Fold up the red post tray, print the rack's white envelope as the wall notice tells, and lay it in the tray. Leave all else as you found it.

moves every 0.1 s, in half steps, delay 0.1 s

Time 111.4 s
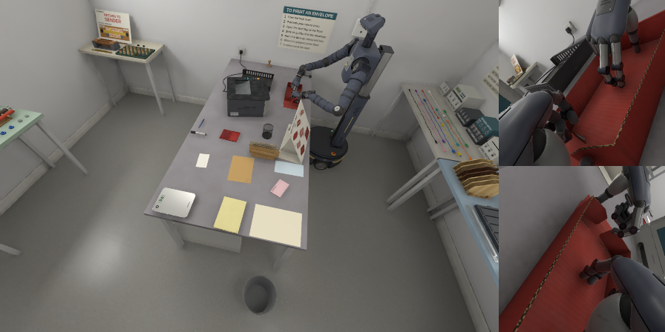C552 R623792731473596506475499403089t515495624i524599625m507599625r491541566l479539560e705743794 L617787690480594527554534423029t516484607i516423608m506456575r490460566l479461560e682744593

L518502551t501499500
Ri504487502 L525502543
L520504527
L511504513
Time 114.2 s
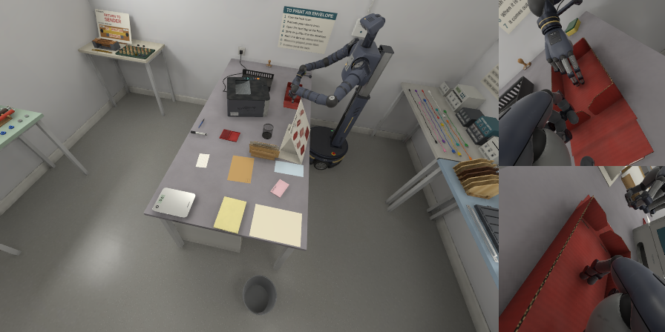C552 R623792731473596506475499403089t515495624i523599625m507599625r491541566l479539560e706743794 L611777667501599511480511403029t516484607i516423608m506456575r490460566l479461560e662722590

L497560501e500516513
L497544501
Ri504486502 L496522500
hold
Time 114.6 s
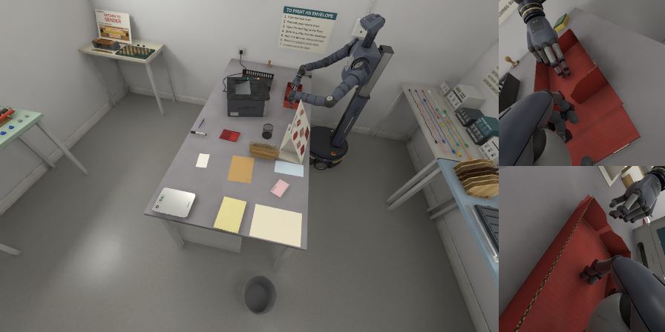C552 R623792731473596506475499403089t515495624i523599625m507599625r491541566l479539560e706743794 L611790666502599510478511403029t516484607i516423608m506456575r490460566l479461560e661726594

hold
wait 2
L495504502
L493506501
hold
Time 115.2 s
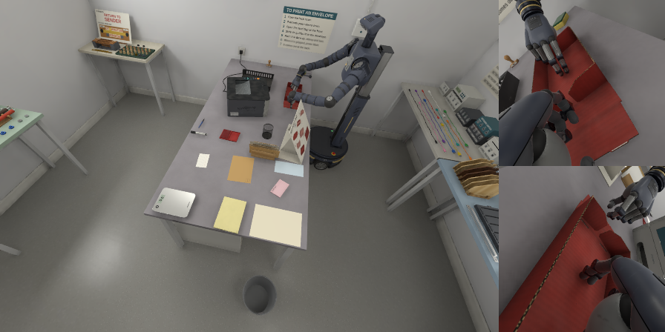C552 R623792731473596506475499403089t515495624i524599625m507599625r491541566l479539560e706743794 L610790666502599510478511403029t516484607i516423608m506456575r490460566l479461560e661727594

hold
L495504502
L493506501498500499500
L493518501
L496528503
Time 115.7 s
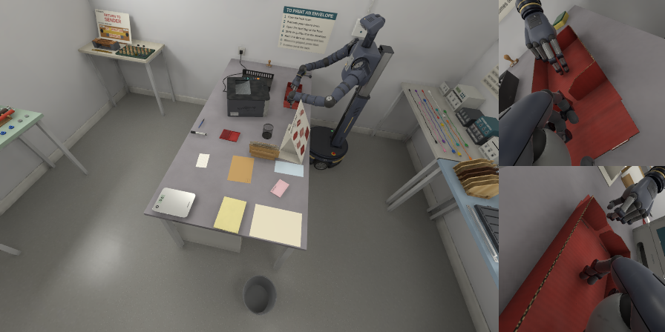C552 R623792731473596506475499403089t515495624i524599625m507599625r491541566l479539560e706743794 L610790666502599510478510403029t516484607i516423608m506456575r490460566l479461560e661727594

L498530504
L498524504
L499516506
L499510506
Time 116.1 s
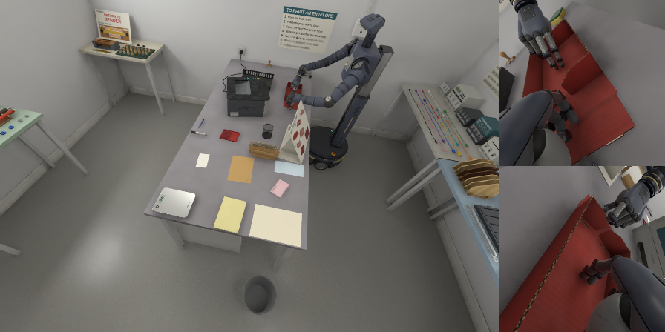C552 R623792731473596506475499403089t515495624i524599625m507599625r491541566l479539560e706743794 L610796667502599510478510403029t516484607i516423608m506456575r490460566l479461560e661729597

L501510512
L500510516
L501508519
Ri503485502 L502508517
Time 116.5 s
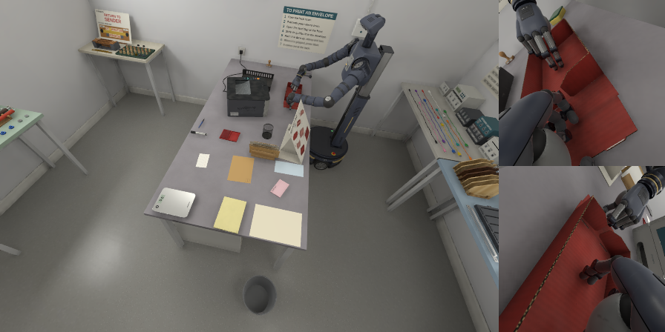C552 R623792731473596506475499403089t515495624i524599625m507599625r491541566l479539560e705743794 L610796668502600509478509403029t516484607i516423608m506456575r490460566l479461560e661729598

L503508515
Ri503486502 Lt500497499
R506536510513500493500i503487502 L502506513
R505536512 L501506514t499496499
L501504514t499495499
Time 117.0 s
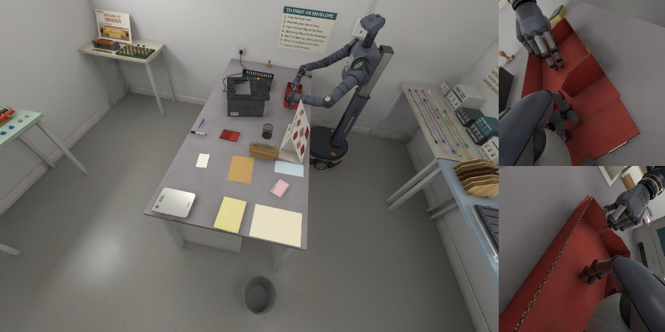C552 R623791730473596506474499403088t515495624i524598626m507599625r491541566l479539560e705743794 L610796669502600509478509403031t517486608i516423608m506456575r490460566l479461560e661729598

Lt499495498
R504536509i503487502 L502502513t499494498
Ri503488502 L502500513
L501496514t499494498
Ri503490501 L501494514t499494497
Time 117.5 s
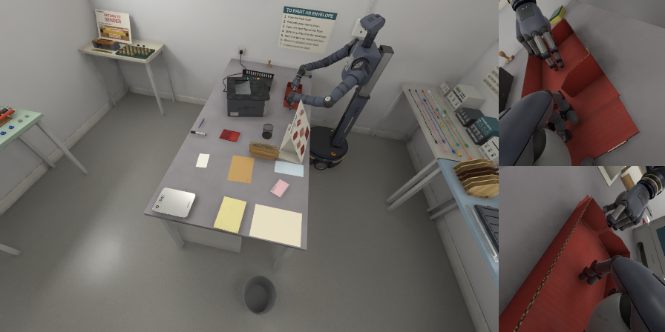C552 R623791731473596506475499403087t515495624i524596626m507599625r491541566l479539560e705743794 L610796669502600509478509403030t516485608i516423608m506456575r490460566l479461560e661729598

L500490516
Ri503491501 L500490516
R506538510i504494501 Lt499495497
Ri504496501 Lt499496497
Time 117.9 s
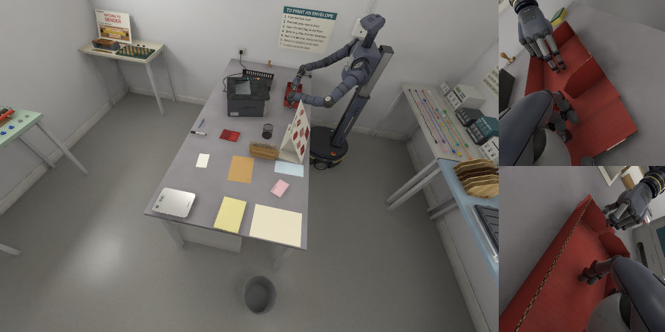C552 R623791731473596506475499403085t515495624i523592626m507599625r491541566l479539560e705743794 L610794670502600509478509403028t516483607i516423608m506456575r490460566l479461560e660729597

Ri504498501
Ri504499500
Ri504500500 L499500511
Ri504501500 L500496513t500498498
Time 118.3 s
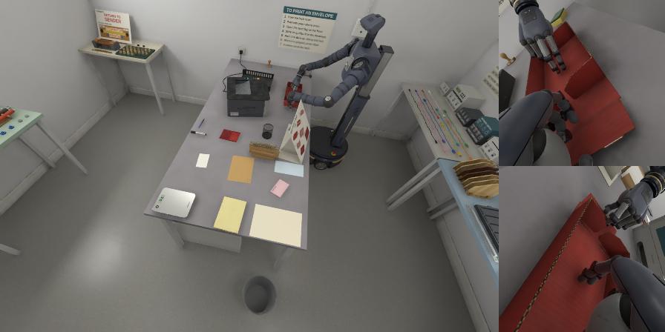C552 R623791731473596506474499403086t515495624i523593626m507599625r491541566l479539560e706743794 L610794670502600509478510403027t516481606i516423608m506456575r490460566l479461560e660729597

Ri505502500 L501492514t500499499
Ri505502500 L501486519
Ri505503500 L503484524t500500499
Ri505504500 L504484527
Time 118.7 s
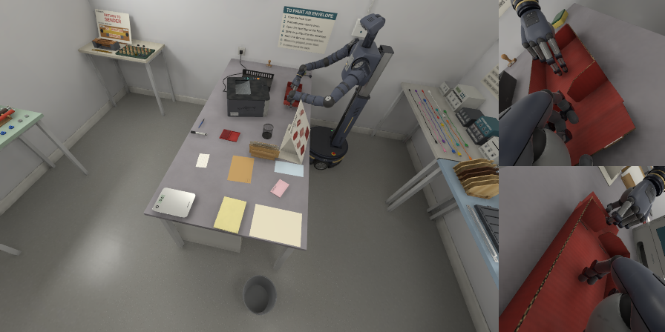C552 R623791731473596506474499403086t515495624i524594626m507599625r491541566l479539560e706743794 L611791671502600509478509403027t516482606i516423608m506456575r490460566l479461560e660728597

Ri505505500 L504486530
L505492532
Ri505506499 L506498535t499500499
L505504532
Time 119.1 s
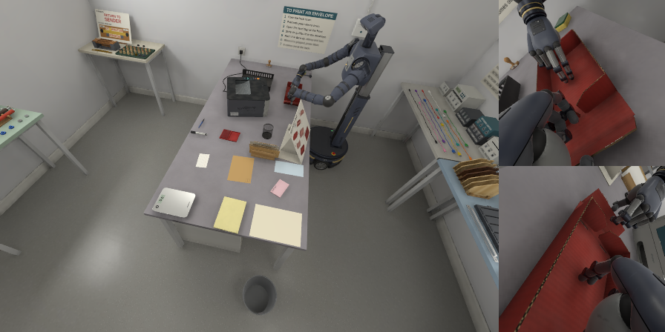C552 R623791732473596506474499403087t515495624i524595627m507599625r491541566l479539560e706743794 L612786676502600509478509403028t516482606i516423608m506456575r490460566l479461560e659727598

Ri505507498 L505510532
L503512529t500501500
Ri505506498 L500504525e494498511
Ri505506499 L501504523t500502500
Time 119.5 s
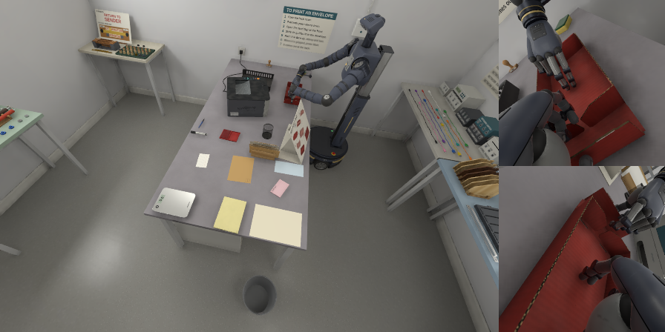C552 R623791732473596506474499403088t515495624i524597626m507599625r491541566l479539560e706743794 L613786682502600509478509403027t516482606i516423608m506456575r490460566l479461560e658728600

L502506522
Ri505506499 L502508517
L499508511
Ri505507498 L495498504
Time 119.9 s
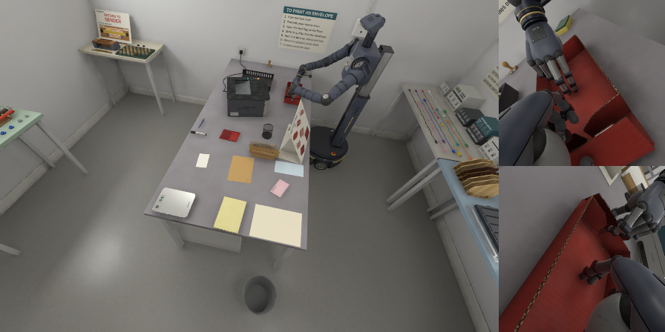C552 R623791732473596506474499403088t515495624i524597626m507599625r491541566l479539560e706742794 L614787686502600509478510403029t515484607i516423608m506456575r490460566l479461560e657728603

L496484500
L495476497t501500499
Ri505508498 L494474494
L490470481
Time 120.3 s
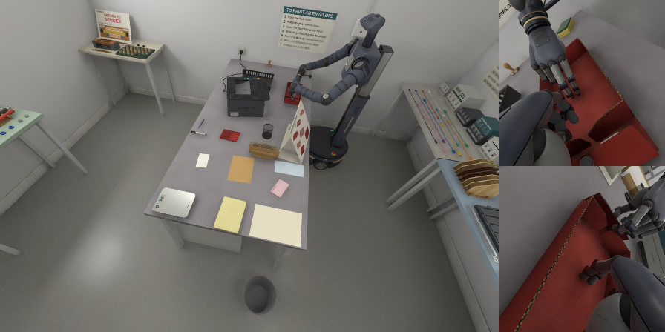C552 R623791732473596506474499403088t515495624i524597625m507599625r491541566l479539560e706742794 L614783687502600509478510403029t516483607i516423608m506456575r490460566l479461560e656727601

L486468463
Ri504499501 L484484446496500500500t500501500
Ri504496501 L483512434487500502500
Ri503495502 L484534441485500503500
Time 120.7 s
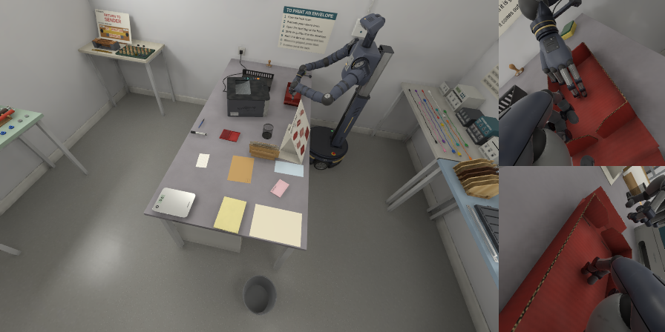C552 R623792732474596507475500403093t515495624i525607623m507599625r491541566l479539560e706743794 L613777679502600508478508403028t516483607i516423608m506456575r490460566l479461560e657724597

Ri503493502 L487546461488502501500
Ri503492503m499499500 L492548482493502501500
Ri503490503 L494546494497500501500e501508507
Ri502489503 L497532501
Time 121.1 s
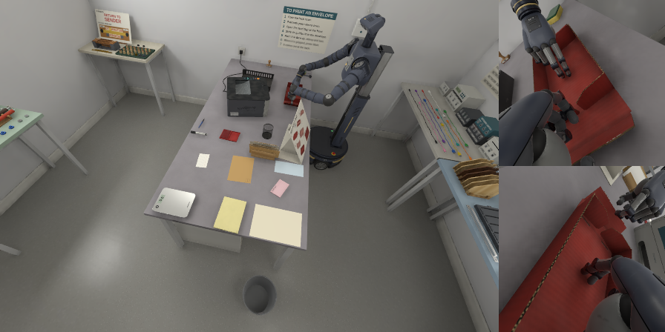C552 R623792731474596506475499403093t515495624i525606624m506599625r491541566l479539560e706743794 L611786670500600500477500403029t516484607i516423608m506456575r490460566l479461560e659724595

Ri502488503
Ri502487503
Ri502486503
Ri502485502 Lt500499500i500502500
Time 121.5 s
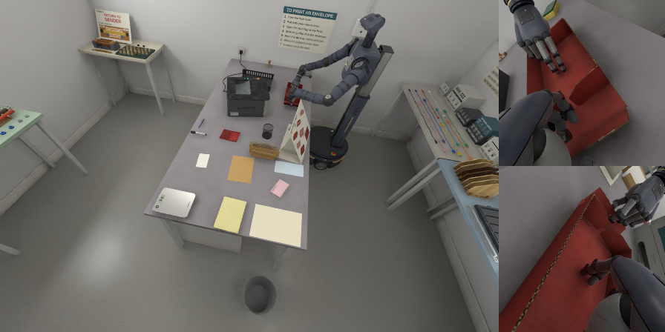C552 R623792731474596506475499403092t515495624i524604624m506598625r491541566l479539560e706743794 L611789670500600500477500403029t516484607i516423608m506456575r490460566l479461560e659725596

Rt501502501i501484502 L496504500t500495500i500505500
Ri501484502 L497504501
Ri501483503 L498504504t501495500i501505500
Ri501483503 L498502508t500497500i500505500
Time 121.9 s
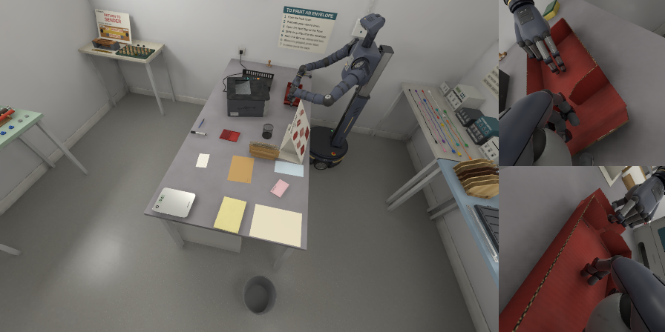C552 R623792730474596506475499403091t515495625i524603624m506598625r491541566l479539560e705743794 L611789670500600500477500403021t517479607i517428608m506456575r490460566l479461560e659725596

Ri501482503 L499500511i500505500
Ri501481503 L499498511i501505500
Ri501480503 L500498509t501497500i501505500
Rt501501500i501480503 L500500509t501496500i501505500
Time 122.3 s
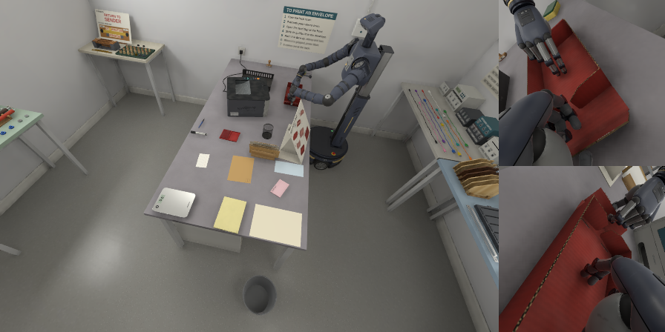C552 R623792730474596506475499403090t515495625i524602624m506598625r491541566l479539560e705743794 L611789671500600500477500403017t516477607i517434608m506456575r490460566l479461560e658725597

Ri501479503 L498500508t501496500i501505500
L497500510t500496499i500505500
Ri501479503 L498500508t500496499i500505500
Ri501478503 L498502508t500502500i500505500
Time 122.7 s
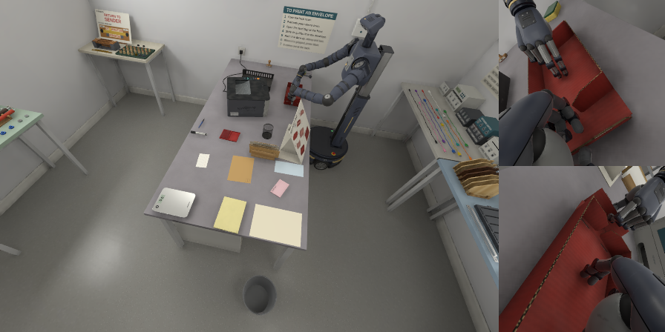C552 R623792730474596506475499403089t515495625i524601625m506598625r491541566l479539560e705743794 L612788673500600500477500403008t517471606i518441608m506456575r490460566l479461560e658725597

Lt500503500i501505500
Ri501478503 L496502503i501505500
Rt500500499i501477503 Li501505500
Lt500495499i500503498m500500499r500500499l500500499
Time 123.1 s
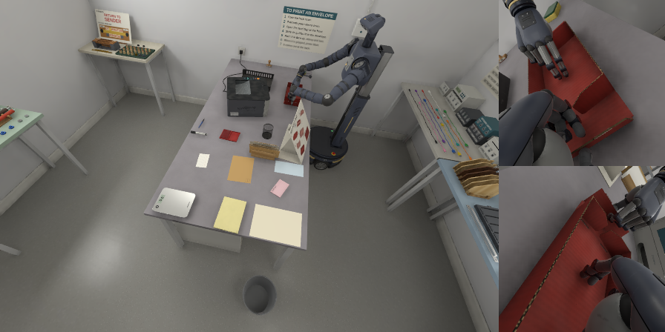C552 R623792730474596505475499403089t515496625i524600625m506598625r491541566l479539560e705743794 L612788674500600500477500403008t517474606i519446608m506456575r490460566l479461560e658725598

Rt499499500i501477502 Lt501487496i501508494m500500497r500500497l500500498
Ri501477502 Lt502481492i503514489l501500497
Lt502481490i503514489m500500497r500500497
Ri501477502 Lt502485492i503513491m500500497r500500497l501499497
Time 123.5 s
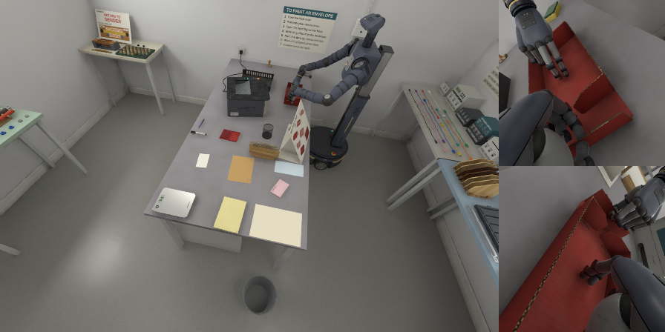C552 R623792730474596505475498403089t515495624i524600625m506598625r491541566l479539560e705743794 L612788674500600500477500403000t518465604i520451605m506456571r490460563l479461557e658725598

L496498503498500499500t502482490i503517489m500500497r500500497
Ri501476502 L496490503496500500500i504517488m500500497r500500497l500500498
Ri501476501 L498480508490500501500m500500497r500500497l500500498
L499472515485500503500
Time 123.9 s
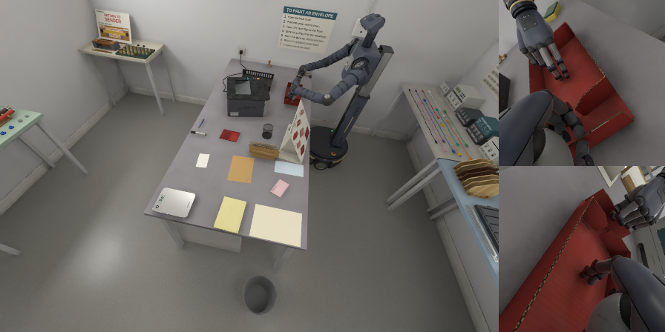C552 R623792730474596505475498403089t515495624i524600625m506598625r491541566l479539560e705743794 L612786674500600498477498403000t518464606i520451606m506456568r490460560l479460554e657725598

L501470523481500506500i504517486m500500497r500499497l500499498
L503468533478500507500
Ri501476502 L505474541477500506500
L506482548478500504500i504517485m500499498r499499499l500499499
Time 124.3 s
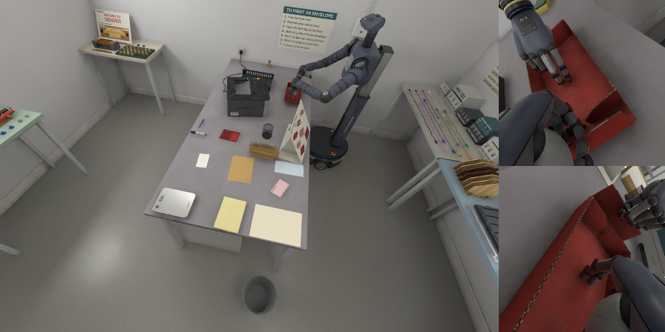C552 R623792730474596505475498403089t515495624i524599625m506598625r491541566l479539560e705743793 L614779680495598481478481404000t518464606i520451607m506456564r490459557l479459552e651720603

Ri501476502 L507490549479500505500
L507496547482500504500
L506502540485500503500i504518484r500498499
L503508529487500502500
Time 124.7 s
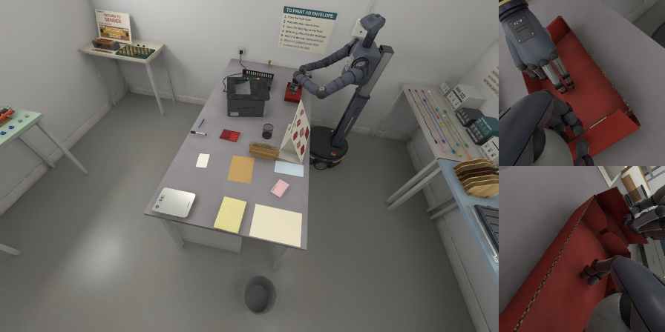C552 R623792730474596505475499403089t515495624i524599625m506598625r491541566l479539560e705743793 L615777688492595469479468408000t518464606i520451607m506455563r490458556l478458551e647719611

Ri501475502 L501508519
hold
hold
L496508503i504518488
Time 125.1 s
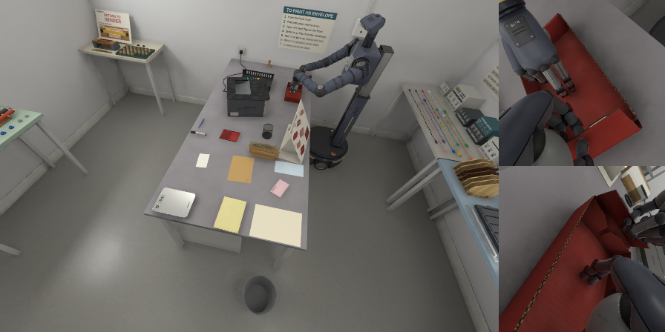C552 R623792730474596505475498403089t515495624i524599625m506598625r491541566l479539560e705743793 L616777691491593465480464409000t518464606i520451607m506455563r490457556l478458551e645719616

Lt502485494i502512492m500500501
Ri501475502 Lt501499507i499499508m499503514r500500501
Lt499519518i499472519m498489545r500502504l500501501
L496508503t494536517i500455516m498459557r500501503l501501504
